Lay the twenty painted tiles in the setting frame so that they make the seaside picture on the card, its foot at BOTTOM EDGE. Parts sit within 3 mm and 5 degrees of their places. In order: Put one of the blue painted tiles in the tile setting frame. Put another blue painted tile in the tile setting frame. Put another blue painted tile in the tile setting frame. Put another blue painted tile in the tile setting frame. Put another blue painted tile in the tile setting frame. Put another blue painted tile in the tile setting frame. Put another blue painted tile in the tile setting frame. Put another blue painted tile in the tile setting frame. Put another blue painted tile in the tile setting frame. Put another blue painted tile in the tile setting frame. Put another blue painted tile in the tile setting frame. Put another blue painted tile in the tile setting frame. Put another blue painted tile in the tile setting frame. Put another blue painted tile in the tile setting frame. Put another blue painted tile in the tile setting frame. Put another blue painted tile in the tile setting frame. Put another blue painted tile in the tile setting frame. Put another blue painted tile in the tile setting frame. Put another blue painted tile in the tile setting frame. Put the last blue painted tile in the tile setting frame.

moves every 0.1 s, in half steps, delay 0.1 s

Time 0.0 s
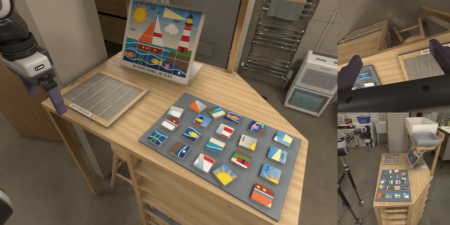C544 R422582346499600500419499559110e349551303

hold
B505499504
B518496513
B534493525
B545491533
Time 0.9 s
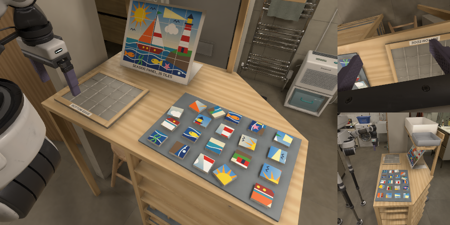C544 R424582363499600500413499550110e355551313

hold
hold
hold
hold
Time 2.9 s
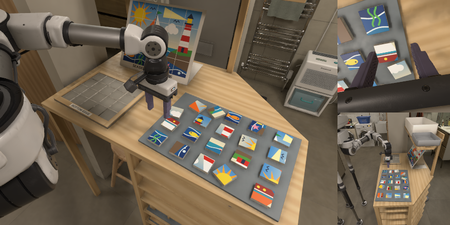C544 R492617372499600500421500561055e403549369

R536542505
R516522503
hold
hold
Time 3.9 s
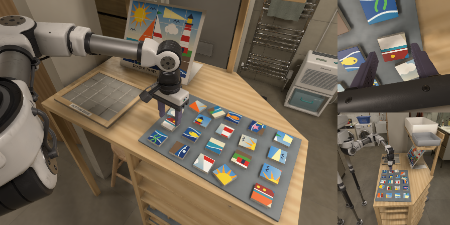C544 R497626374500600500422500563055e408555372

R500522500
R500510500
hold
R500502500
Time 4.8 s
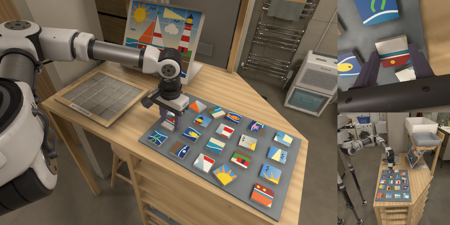C544 R497630373500600500422500563047e408556372

hold
R500500500500500500495
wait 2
R500486500
R497474501500498500500
R487472507500484500500
R474478515499466502500
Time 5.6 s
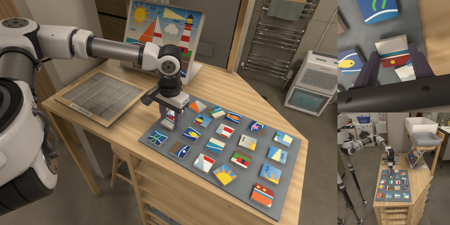C544 R496626374500600500420500560047e407554371

R454484526499440502500
R439486535500420500500
R427490540500406500500
R424492541500402500500
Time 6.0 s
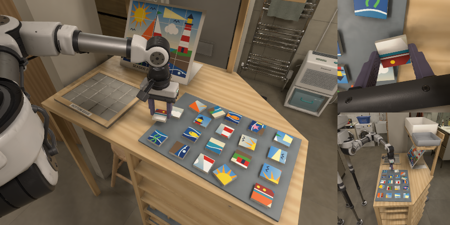C544 R485623380500600500401500513047e397551366

R424494541499400502500
R424496541500400500500e447498463
R422496541500400500500
R422498541500400500500
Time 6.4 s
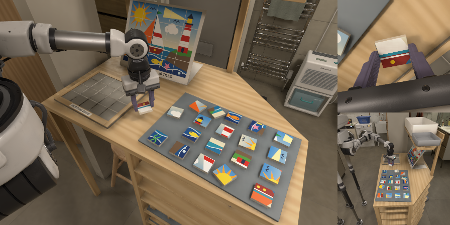C544 R470622388500600500415500447047e386550358

R422498541499398502500
R424500541499398502500
R424500543500400500500
R424502543500400500500
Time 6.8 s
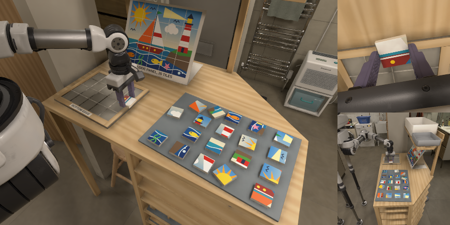C544 R454622396500600500470500405047e378548351

R424502541500400500500
R424504541500400500500
R422504541500400500500
R424506541500402500500
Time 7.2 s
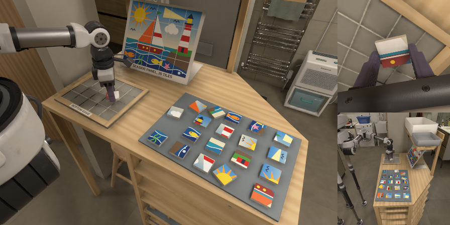C544 R439623404500600500538500407047e373547346

R432506537502410501500
R442508532501422503500
R457510522499446502500e494510494
R475512513500466500500e495514496
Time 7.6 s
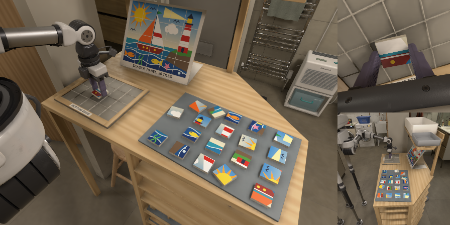C544 R427624411500600500580500440047e371548343

R489508507
hold
R500500500500500500500
hold
hold
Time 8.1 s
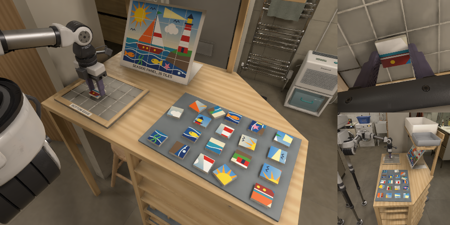C544 R426626412500600500584500446047e371549343

R499508496
R498514493500498500500
R498520493
R499518497
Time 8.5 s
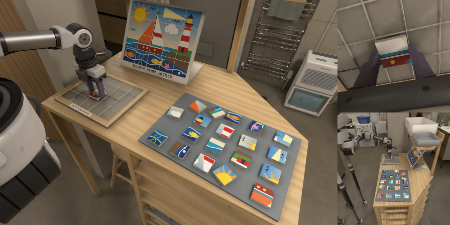C544 R425628411500600500584500446047e370550342

R500514500
R500508500500500500510
R500504500500500500507
hold
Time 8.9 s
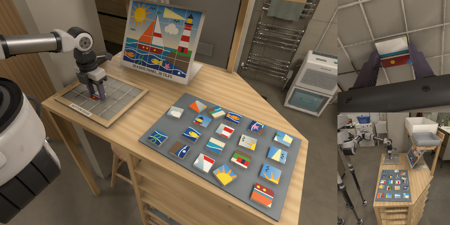C544 R425630411500600500584501446047e370551343

hold
hold
hold
hold
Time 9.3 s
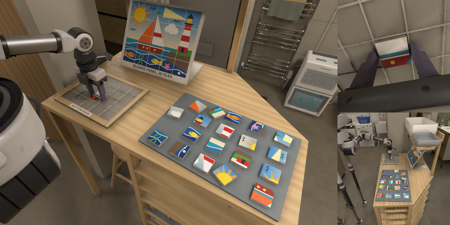C544 R425630411500600500584500446054e370551343

hold
R500486500
R503474499
R519470491
R539476481
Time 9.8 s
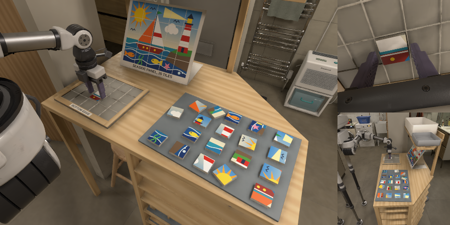C544 R426626410500600501584500447054e370549342

R573480466
R600480454
R618484444
R623490442
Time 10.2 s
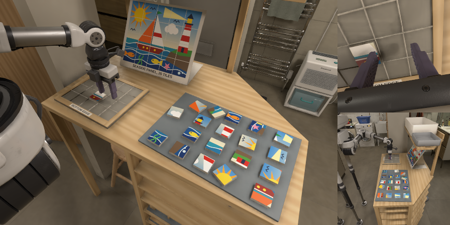C544 R444622402500600501584501446054e375545347

R623494442
R623494442
R623496442
R623498442
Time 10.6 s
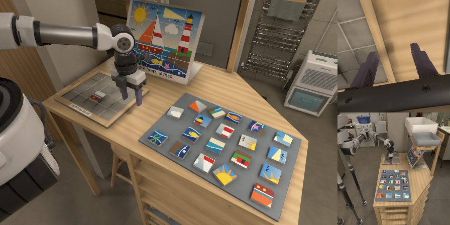C544 R469621391499600501584501446054e388543358

R623498442498500499500
R623498442
R623498442
R622500444e607510546
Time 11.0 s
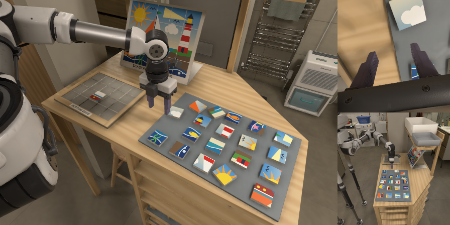C544 R494621379499600500584501447054e407543369

R622500444
R622500444
R622500444
R622502444
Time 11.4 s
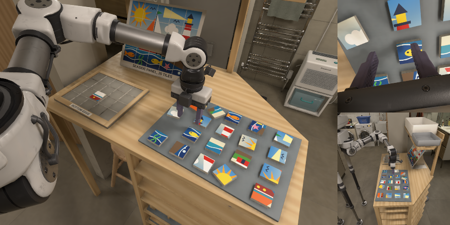C544 R519621368499600500585501447054e431544376

R623504442
R623504442501498498500
R623504442
R622504444
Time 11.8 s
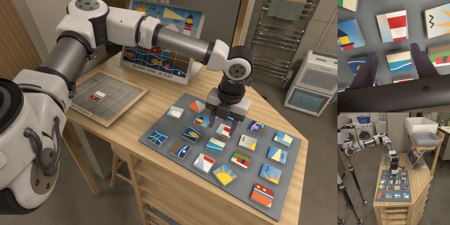C544 R543622356500600500585500447054e457546376

R622504444
R620506445
R608506450
R593506458
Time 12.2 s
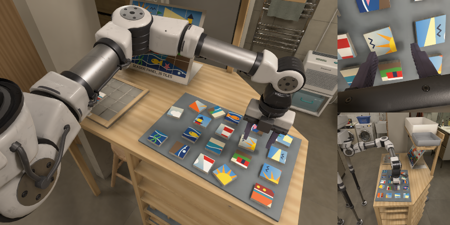C544 R567623345500600500585500447054e481550368

R566508470
R541510481
R519508493
hold
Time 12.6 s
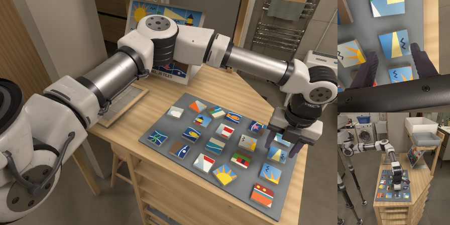C544 R577624341500600500585500447054e491552363

hold
hold
R499510502
R501520503
R501526503
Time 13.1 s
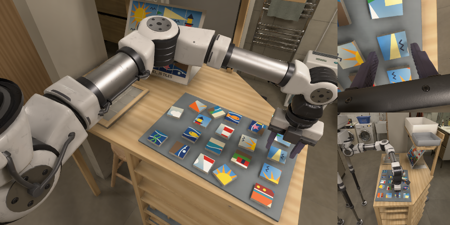C544 R577625341500600500585500447054e491553363

R500524500
R499516502
R500508500
hold
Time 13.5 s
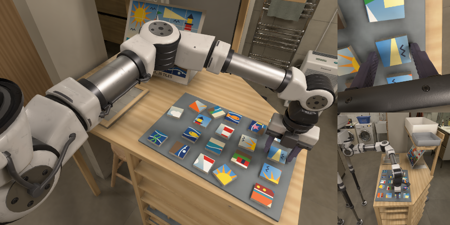C544 R577630341500600500585500447054e491555363

R500502500
R500502500500500500490
hold
R500500500
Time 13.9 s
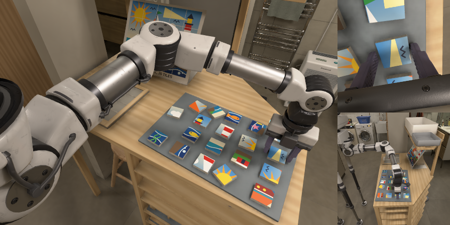C544 R577630341500600500585500447054e491555363

hold
hold
R500500500500500500495
hold
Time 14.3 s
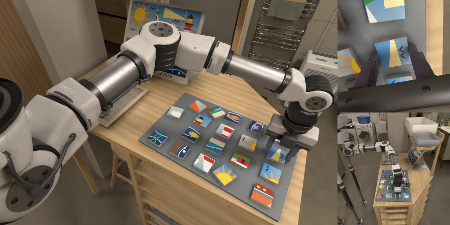C544 R577630341500600500585500447047e491555363

hold
R500486500
R497474501
R484470512500506500500
R463478524500514500500
R433486546500524500500
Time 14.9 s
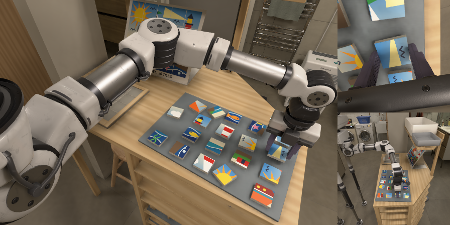C544 R575626342500600500584500445047e488552365

R410490562500532500500
R393492574499538502500e389494547
R389492574499540502500
R387494574499540502500
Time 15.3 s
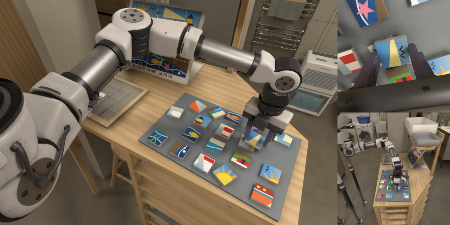C544 R557624355500600500569500428047e467550374

R387496574500540500500
R389496574500540500500
R388496576500540500500
R388498576499540502500
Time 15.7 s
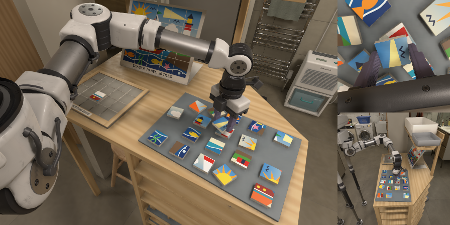C544 R534623370501600500547500411047e443549377

R389498574500540500500
R389500574502540501500
R389498574502540501500
R388500576499540502500
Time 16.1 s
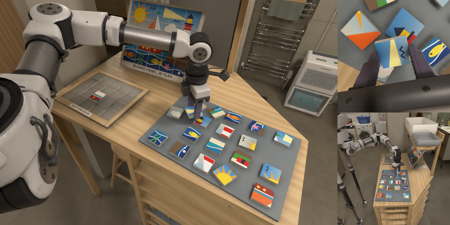C544 R512623385501600501520501402047e421548375

R390500577500540500500
R390502577500542500500
R389504574502542501500
R389504574501540503500
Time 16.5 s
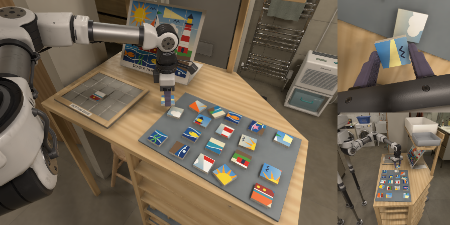C544 R489623400501600500492500400047e404549369

R388504576502540501500
R388504576500542500500
R391506575500540500500
R401506568502536501500
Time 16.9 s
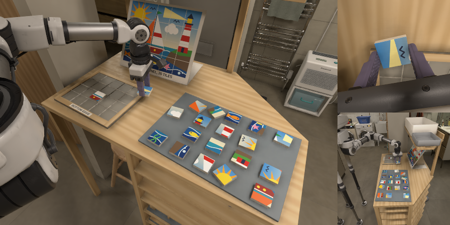C544 R467624415501600500465500406047e393551363

R415508557502532501500
R439510540502524501500
R463510526501514503500
R484506512
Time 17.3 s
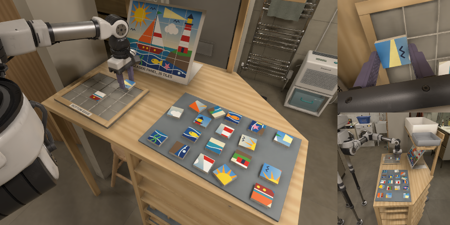C544 R452625425501600500448501415047e389553361

R494502505500502500500
hold
hold
hold
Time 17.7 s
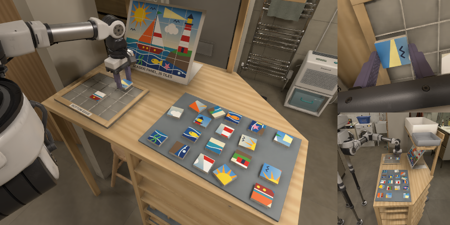C544 R450626426500600500446501416047e389554361

R503506499
R503514499
R503518499e501516503
R500518500
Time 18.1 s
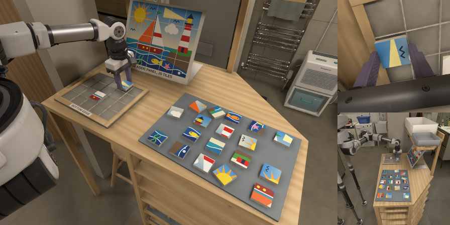C544 R450628426500600500446501416047e389555361

R500512500
R500506500500500500510
R500504500500500500507
hold
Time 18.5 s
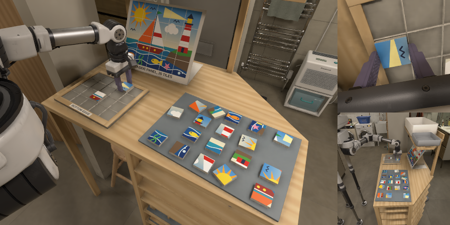C544 R450630426500600500446500416047e389556361

hold
hold
hold
hold
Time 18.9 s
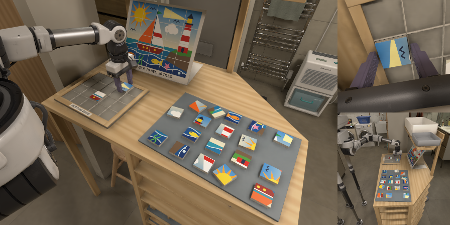C544 R450630426500600500446500416054e389557361

hold
R500486500
R503474499500502500500
R516468488500512500500
R532470477500526500500
R557474457500546500500
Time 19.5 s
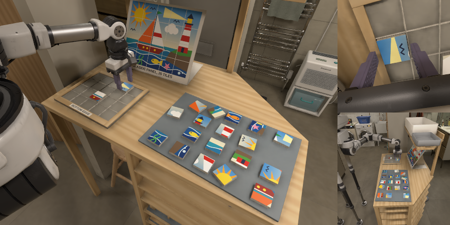C544 R452625424500600500442501419054e389554361

R579478441500562500500
R593484430500574500500
R595490429500576500500
R598494428500578500500
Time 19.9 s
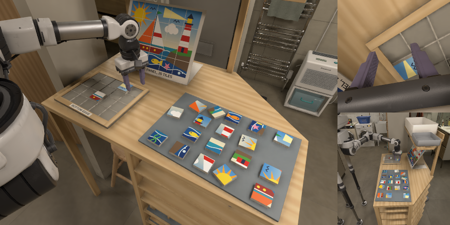C544 R468621413500600501413501451054e394551364

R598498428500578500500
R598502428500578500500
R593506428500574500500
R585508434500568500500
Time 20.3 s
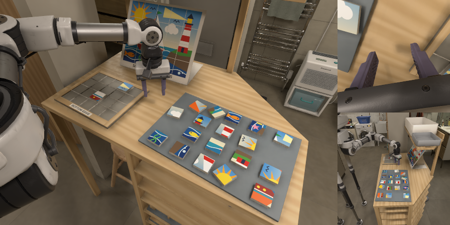C544 R488621398500600501400500503054e405552370

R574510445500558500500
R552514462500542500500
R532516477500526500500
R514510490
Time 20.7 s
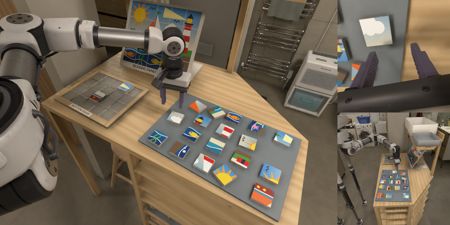C544 R501623389500600501408500538054e413553373

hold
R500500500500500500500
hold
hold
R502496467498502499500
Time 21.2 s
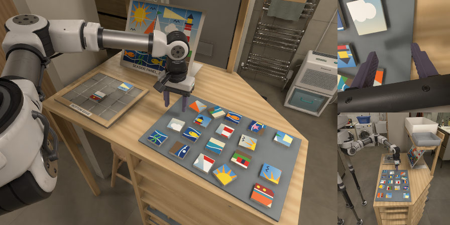C544 R502624388500600501409499541054e414554374

R504492434498506499500
R504496426500508500500
R503504442500506500500
R504508468
